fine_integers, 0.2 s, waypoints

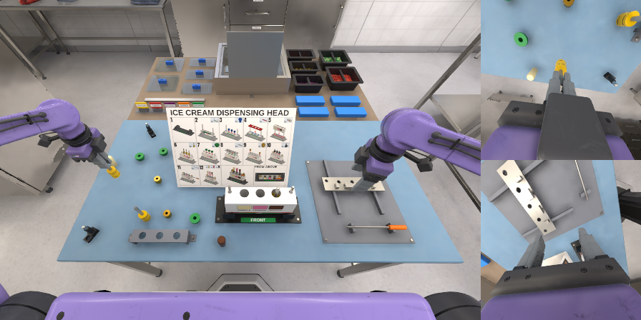R 419 -345 178, 0 0 -100, -95 30 0, 67. L 498 452 139, 1 0 -100, -100 0 -1, 9. Base. Head 0 55. Camera 122 1 692, 58 0 -82, 0 -100 0
41940,-34530,17780,-18535,25347,11,6681,49823,45210,13866,-22134,22216,-51,884,0,0,0,8,9581

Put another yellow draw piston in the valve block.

42017,-34615,17795,-18563,25376,-38,6681,47704,34010,17697,-22089,22355,-50,0,4,0,-3,13,9554
